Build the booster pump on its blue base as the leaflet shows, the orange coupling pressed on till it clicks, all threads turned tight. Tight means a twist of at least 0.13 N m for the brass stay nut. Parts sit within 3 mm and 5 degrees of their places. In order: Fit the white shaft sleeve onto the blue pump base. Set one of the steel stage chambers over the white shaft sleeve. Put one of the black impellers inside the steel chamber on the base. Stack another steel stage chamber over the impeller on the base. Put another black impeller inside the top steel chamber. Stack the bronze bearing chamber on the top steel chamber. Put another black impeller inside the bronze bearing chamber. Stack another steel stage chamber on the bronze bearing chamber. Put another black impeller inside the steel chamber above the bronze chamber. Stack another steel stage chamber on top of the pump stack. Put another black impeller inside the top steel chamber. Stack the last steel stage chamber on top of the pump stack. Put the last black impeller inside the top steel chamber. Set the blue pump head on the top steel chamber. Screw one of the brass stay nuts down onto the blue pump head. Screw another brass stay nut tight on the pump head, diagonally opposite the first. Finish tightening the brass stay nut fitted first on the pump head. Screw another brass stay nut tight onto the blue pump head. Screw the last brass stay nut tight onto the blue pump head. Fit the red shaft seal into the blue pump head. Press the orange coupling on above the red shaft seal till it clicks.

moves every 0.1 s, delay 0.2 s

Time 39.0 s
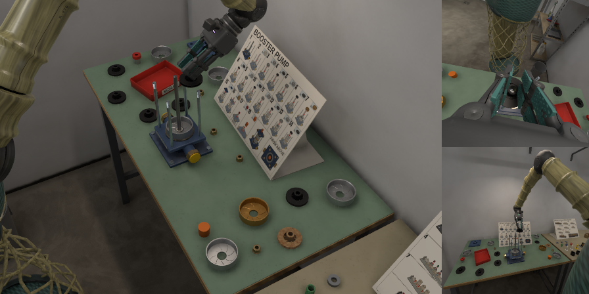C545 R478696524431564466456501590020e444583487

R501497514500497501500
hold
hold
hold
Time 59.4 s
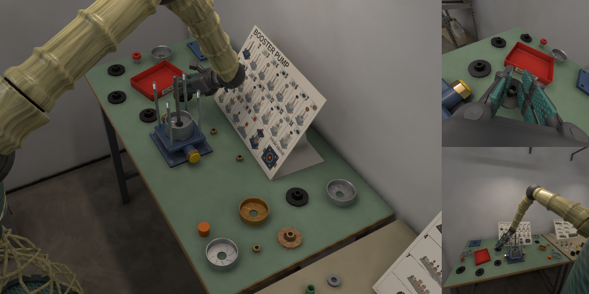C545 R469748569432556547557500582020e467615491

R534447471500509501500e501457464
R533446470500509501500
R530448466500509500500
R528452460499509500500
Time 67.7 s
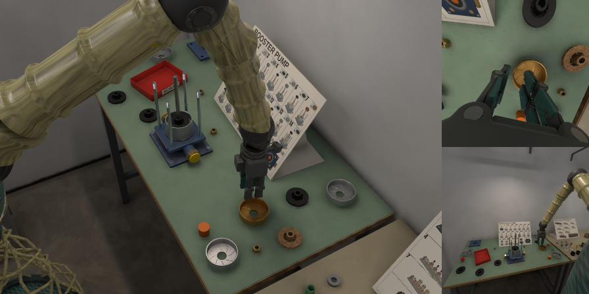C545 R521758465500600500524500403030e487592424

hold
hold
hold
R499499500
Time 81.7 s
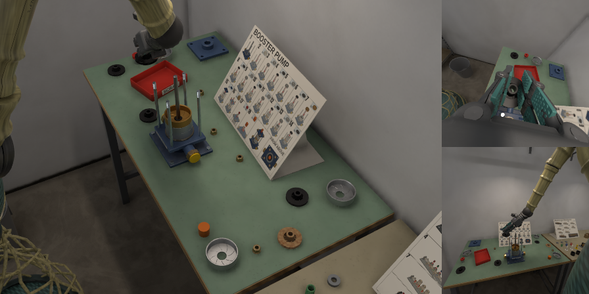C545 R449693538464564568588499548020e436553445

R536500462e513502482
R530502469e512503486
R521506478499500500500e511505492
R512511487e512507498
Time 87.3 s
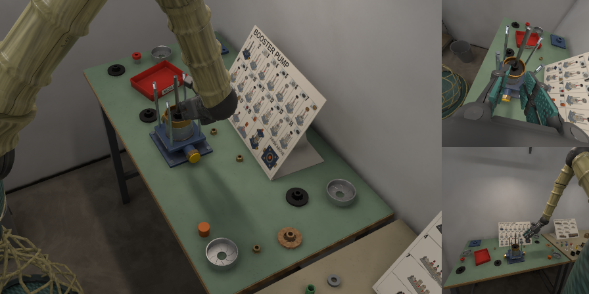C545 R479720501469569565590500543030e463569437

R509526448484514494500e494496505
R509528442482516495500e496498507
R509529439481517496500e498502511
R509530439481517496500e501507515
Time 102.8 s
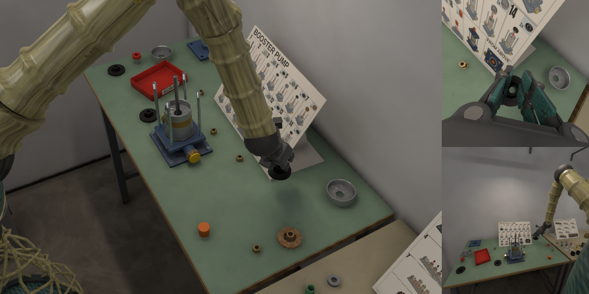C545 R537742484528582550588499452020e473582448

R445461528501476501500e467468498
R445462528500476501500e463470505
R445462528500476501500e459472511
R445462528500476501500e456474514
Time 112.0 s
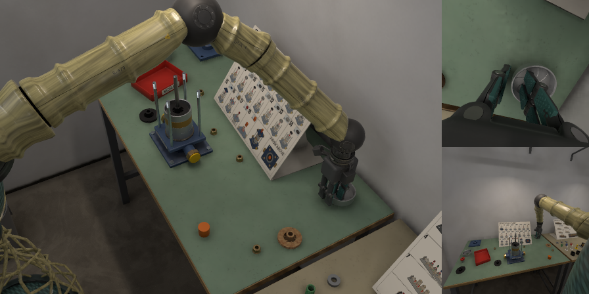C545 R579769470500600500588500548030e486636479

hold
R500499500
R499496500
R497482500500498500500
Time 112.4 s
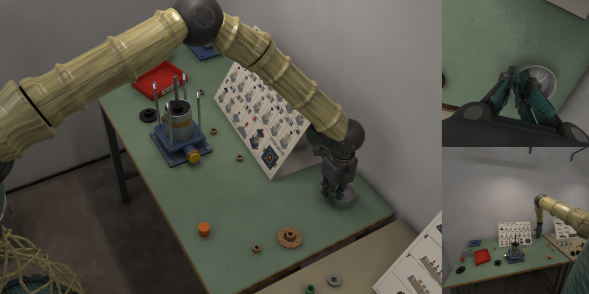C545 R579769470500600500588500548011e486636479

R493465500500493500500
R478453500500479499500
R462449499500465499500
R453449499501456499500
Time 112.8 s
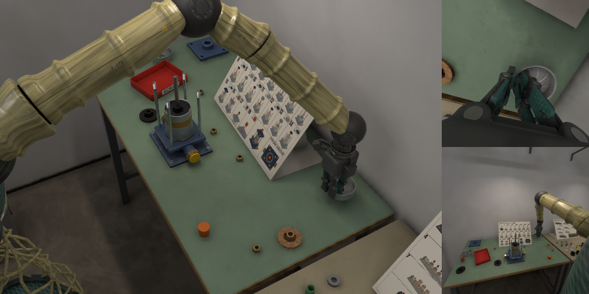C545 R575758470500600500580500560011e482624479

R451453499501452500500e475431476
R450456499501451500500e474435471
R450457499501451501500e474438465
R449456500502451501500e474442460
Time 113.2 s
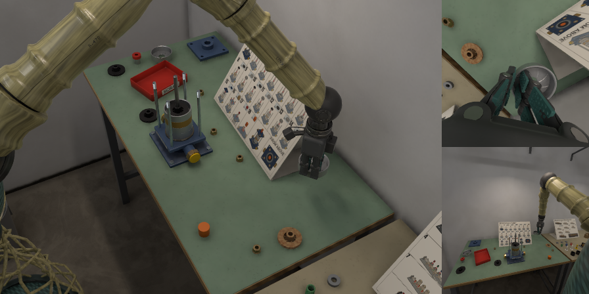C545 R555738469501600502524498597011e471594469

R449457500502451501500e472447459
R448462504502451501500e473454460
R447468508501451502500e474461462
R445474513501451502500e476468466
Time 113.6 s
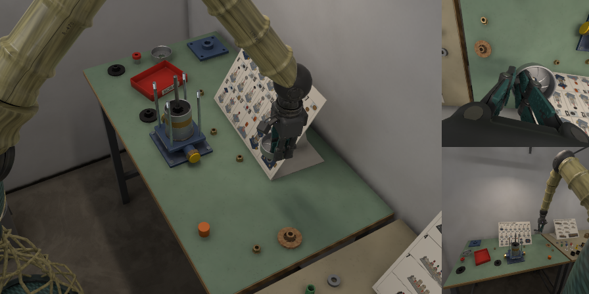C545 R534721469499600504453496588011e459571452

R444480516501451502500
R443487521501451502500
R442492525501451502500
R443495529501452503500
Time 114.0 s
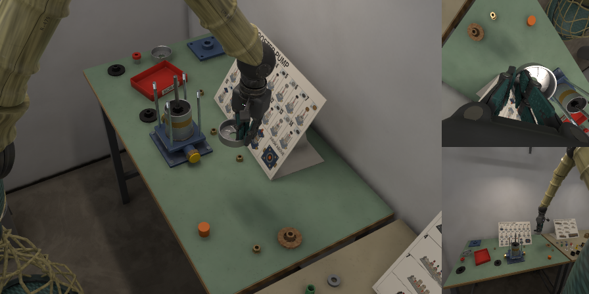C545 R510713476495600502407495535011e449559441

R444495532500452503500
R447493536500451503500
R450490539500451503500
R454487542500451502500e495499505
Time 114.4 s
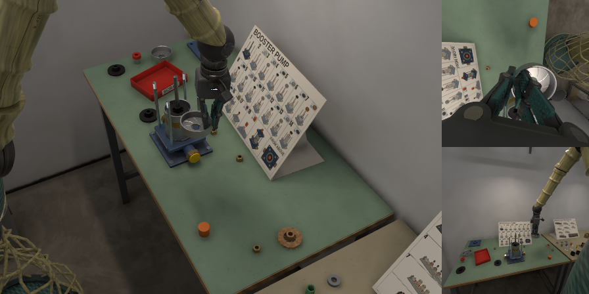C545 R487711489493600497407493465011e444555438

R457486545500451502500e496500508
R459484548499451502500
R462482549499453502500
R466482546499456502500
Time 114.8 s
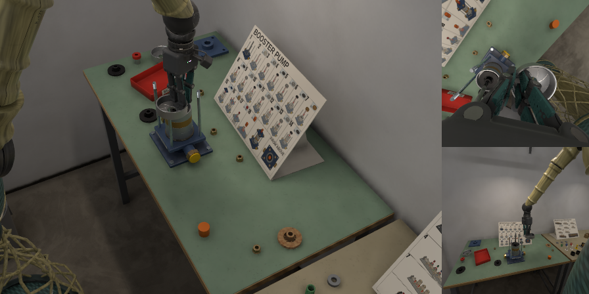C545 R468705508497600491454490412011e442555442

R470484541499461502500
R475487535500467501500
R480490528500474501500
R485492520500481501500
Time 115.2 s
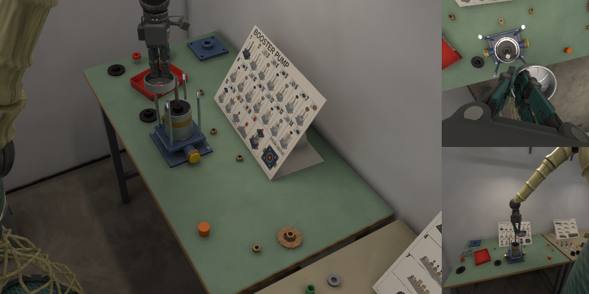C545 R455698525502599488511488401011e443557447

R490494514500487500500
R494496507500493500500
R497498502
hold
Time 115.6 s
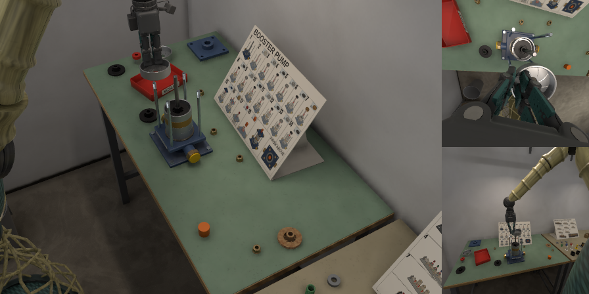C545 R450696532504599489532488406011e444558449

hold
R500499500499500500500
hold
R499499500
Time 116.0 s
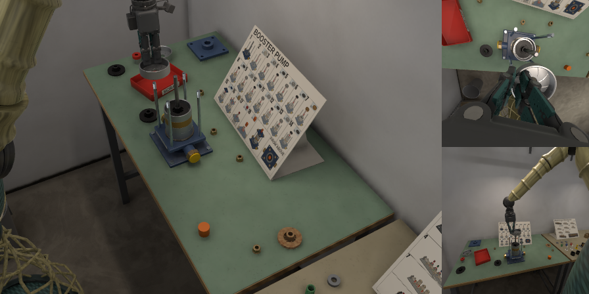C545 R451696532504599489532488406011e444559449

hold
hold
hold
R512500504
R524500507
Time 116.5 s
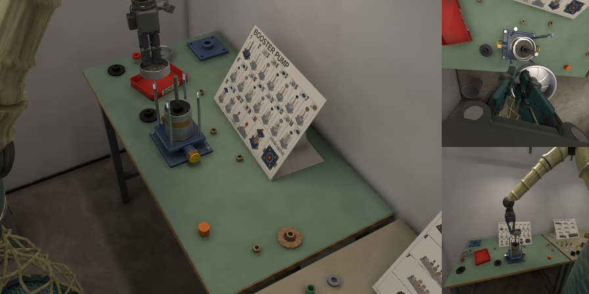C545 R450696532504599488532488406011e444559449

R528501508
R525503508
R517509506
R509515503
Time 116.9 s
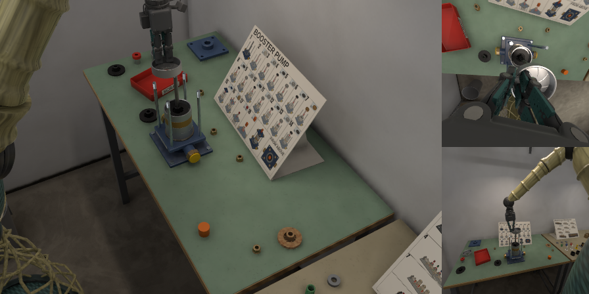C545 R461697535503599488532488406011e450563450

R503520501
R500523500
R499526500
R499530500
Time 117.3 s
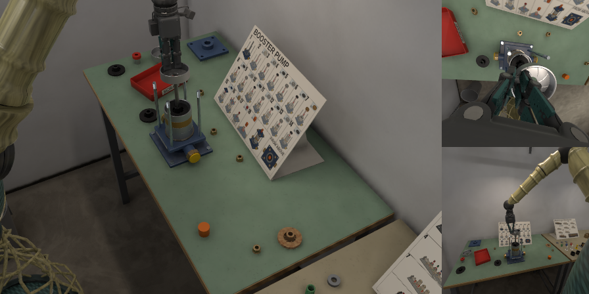C545 R464706536504599488532488406011e452567455

R500535500
R500538499
R500533500
R499524500
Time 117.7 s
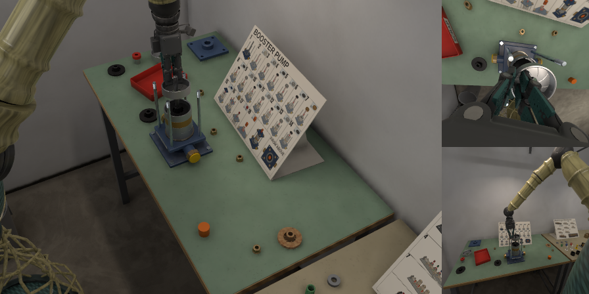C545 R464721536504599488532488406011e455573464

R499516500
R499512499
R500506500
hold
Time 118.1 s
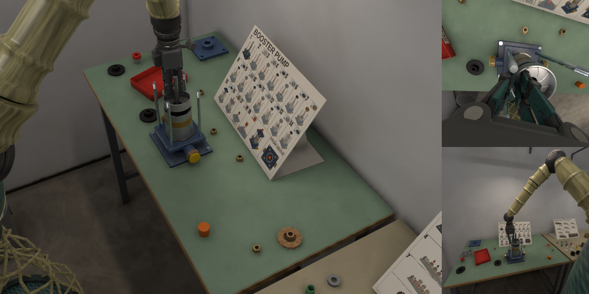C545 R464730536504599488532488406011e456578469

hold
hold
hold
R499500500500500500513
hold
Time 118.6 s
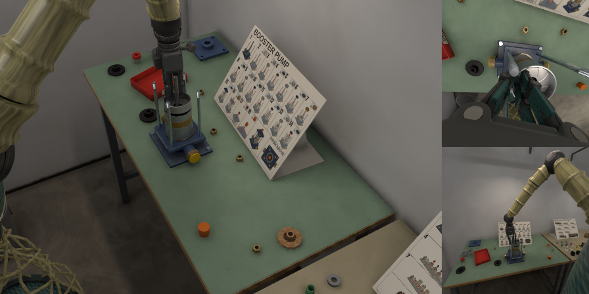C545 R464731536504599489532488406011e456578470

hold
hold
hold
hold
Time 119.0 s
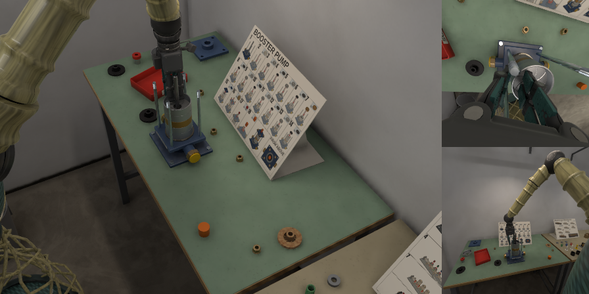C545 R464731536504599489532488406024e456578470

R499491500
R499483502
R498479504
R496482507
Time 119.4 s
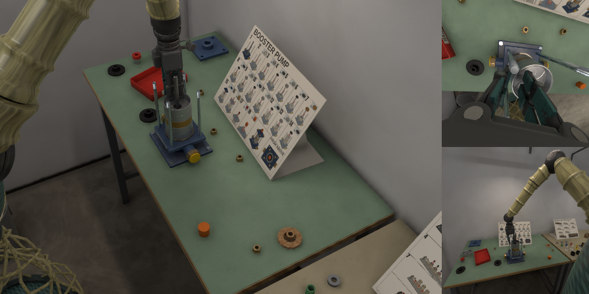C545 R464726537504599489532488406024e455576468

R494485511
R492487516
R489485520
R486485524
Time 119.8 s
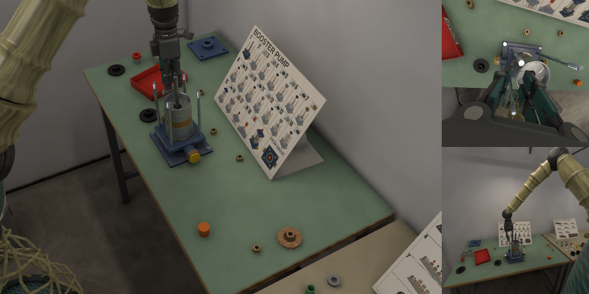C545 R461720542504599488532488406024e453574467

R484491524500496500500
R483502521501491500500e491504515
R483518514502485501500
R484533508503479501500
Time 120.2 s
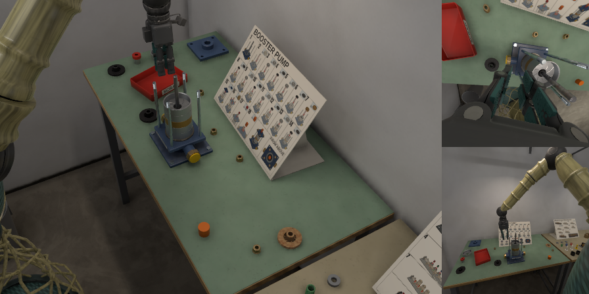C545 R455717551505599489538488408024e449574472

R482548506503472502500
R478557506503467503500
R477558507503467504500
R478554506503469504500
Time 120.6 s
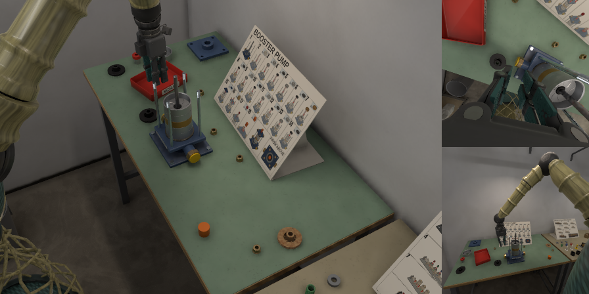C545 R446739554505600495575493434024e453585481

R482545504503473503500
R485536504503478503500
R489526503502484503500
R493519502501489502500
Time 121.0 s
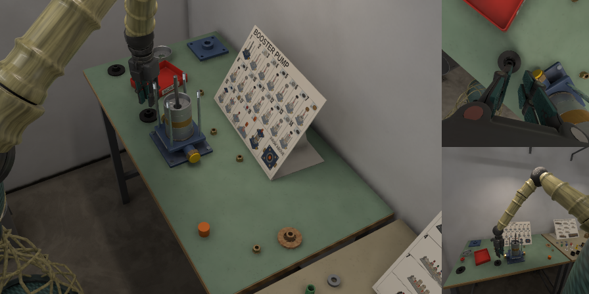C545 R438757557501600499594499466024e458600490

R496509501
hold
R499499500
hold
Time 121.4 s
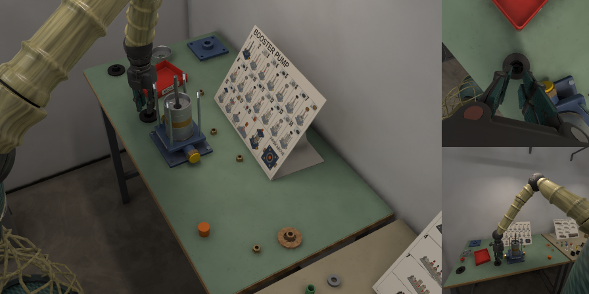C545 R437761557500600500596500472024e459604492

hold
hold
hold
R500506503500499500512
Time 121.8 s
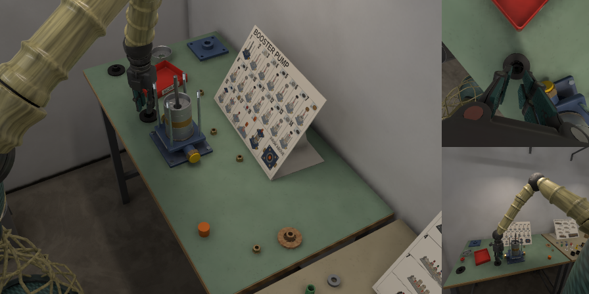C545 R437761557500600500596500472024e459604492

R501514507
R502520509
R502520508
R501512504
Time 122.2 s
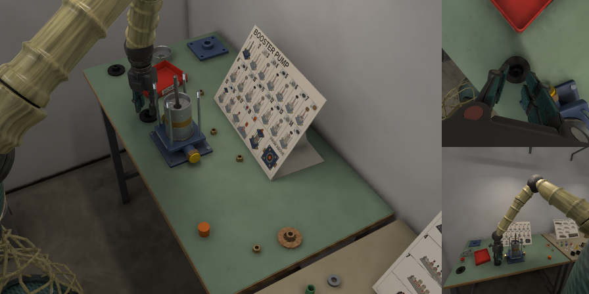C545 R437766559500600500596500473036e459609495

hold
hold
hold
hold
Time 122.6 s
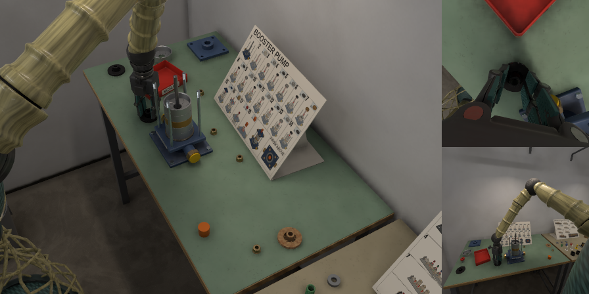C545 R438769560500600500596500473036e459611497

R500500500500501500476
hold
hold
hold
hold
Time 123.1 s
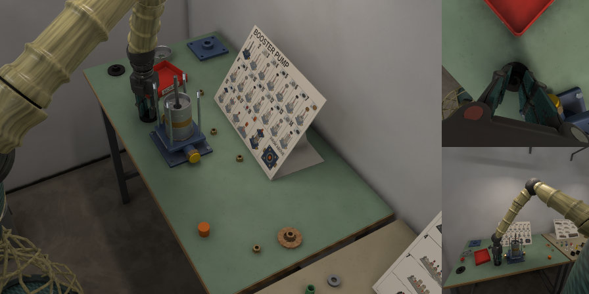C545 R438769560500600500596500472018e459611497

R499499500500499500492
R499490500500500500500
R500474500500502500500
R501456497500506500500
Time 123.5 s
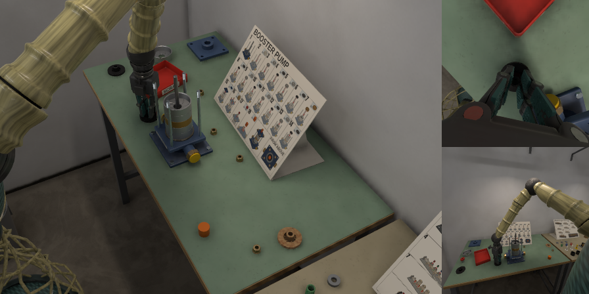C545 R438769560500600500596500473017e459610496

R503443493500513500500
R504435491499519500500
R505433490499523500500
R506433488499525500500
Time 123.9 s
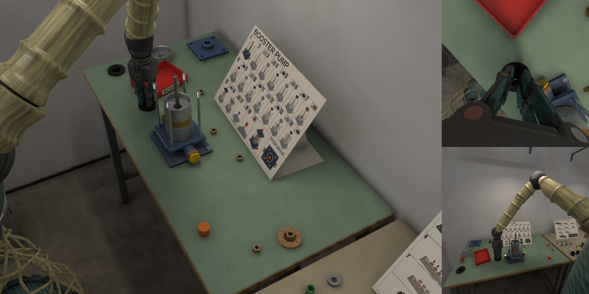C545 R439745558500600501590500456017e458594485

R508434484499526500500
R512438476499527500500
R518446466499528500500
R522457459499526500500
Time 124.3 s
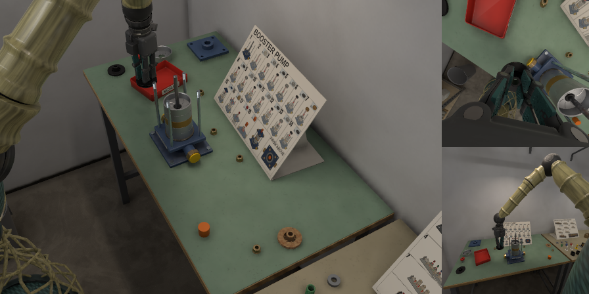C545 R442720553500600501571500429017e454574466

R524467457499523500500
R522476460499520500500
R518482467499516500500
R514487474499512499500
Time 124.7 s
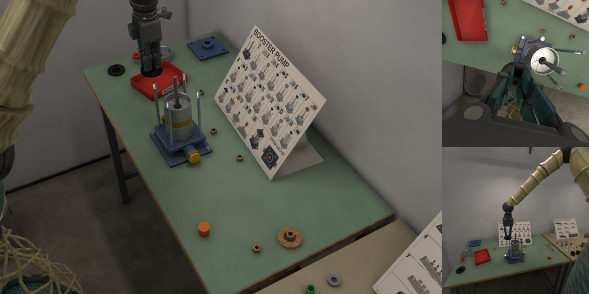C545 R451703535500600501541501409017e452562445

R511491481499509499500
R506495489499506500500
R503497496
hold
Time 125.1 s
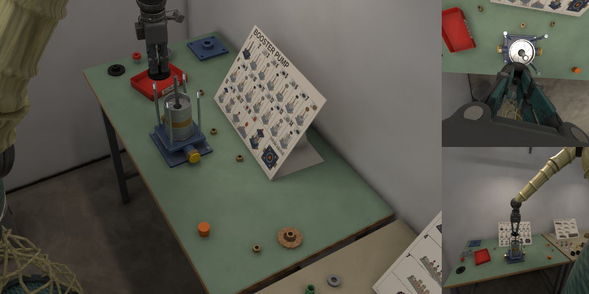C545 R457697525500600500524500403017e450558437

hold
R499500500
hold
hold
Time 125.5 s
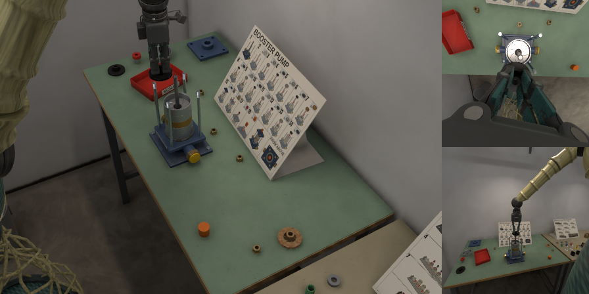C545 R457697525500600500524500403017e450558436

hold
R509501503
R518502505
R520502505
R517502504
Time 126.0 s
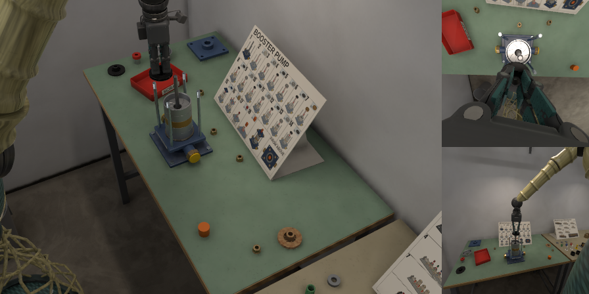C545 R460698525500600500524500403017e452560437

R511503503
R507505503
R504507502
R501509500
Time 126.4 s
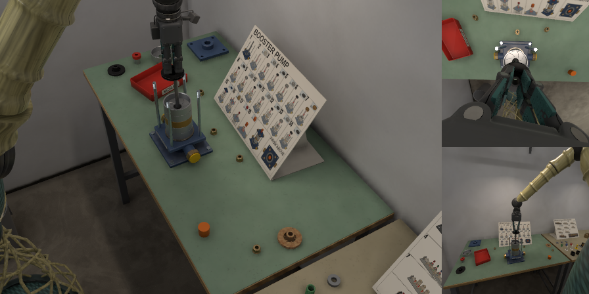C545 R466699527500600500524500403017e455562438

R499511499
R499513499
R500519500
R500525500
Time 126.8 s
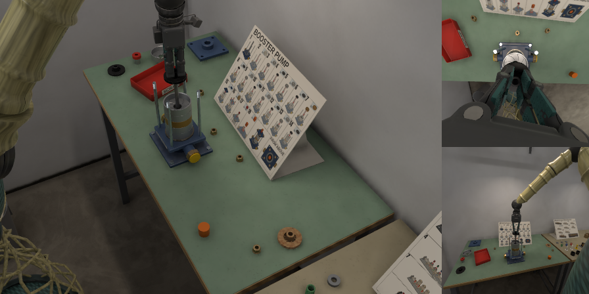C545 R467704527500600500524500403017e456564440

R500532500
R499537500
R499536500
R499531500
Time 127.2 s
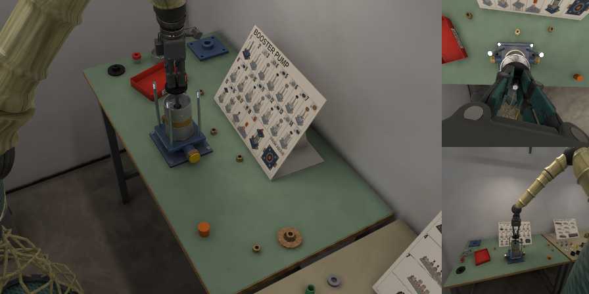C545 R467715527500600500524500403017e459569449

R500522500
R500515499
R499507499
hold
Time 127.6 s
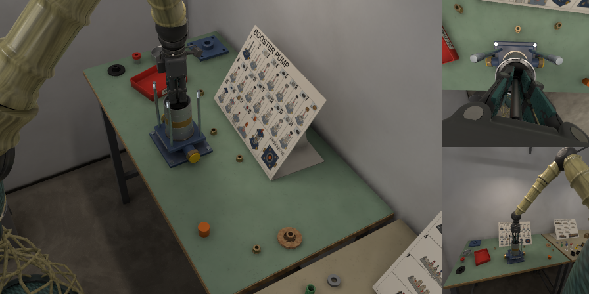C545 R467728527500600500524500403017e460574456

hold
R500500500500500500513
hold
hold
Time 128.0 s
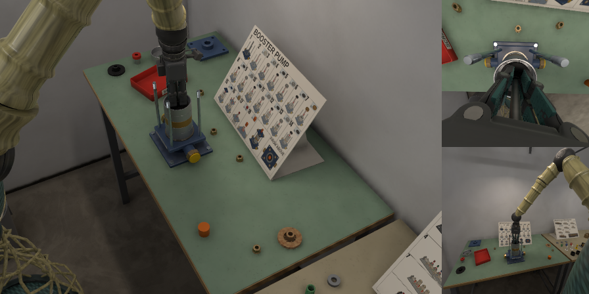C545 R467729527500600500524500403017e460574456

hold
R499499500
hold
hold
hold
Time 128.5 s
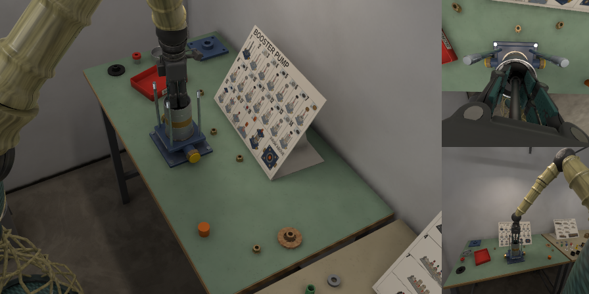C545 R467729527500600500524500403030e460574456

R500483500
R500465500
R499457500
R498460499
R499465501
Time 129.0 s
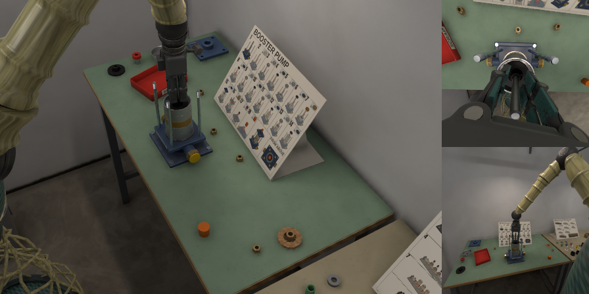C545 R467719527500600500524500403030e459569448

R500471501
R500476501
R500481501
R499489507500503500500
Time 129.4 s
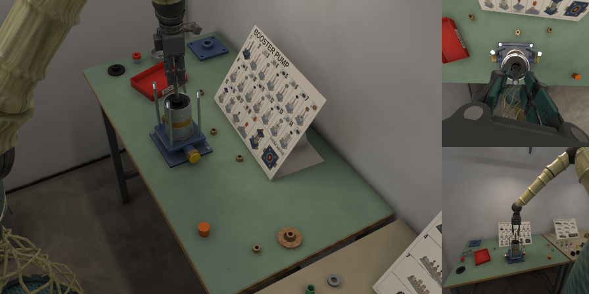C545 R467704527500600500524500403030e456564440

R498498514499507500500
R496504520499511500500
R495506526500513500500
R494507532500517500500
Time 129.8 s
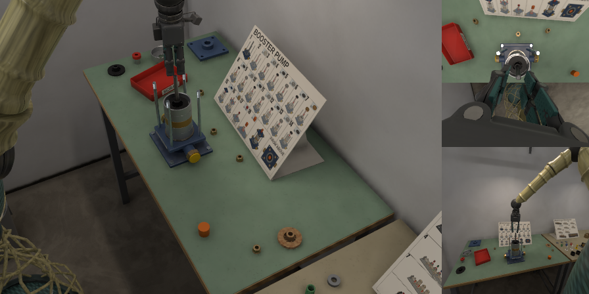C545 R466702532500600500514500401030e454563444

R494508539500521499500
R492511549500526499500
R490514558500531499500
R490518564501534500500
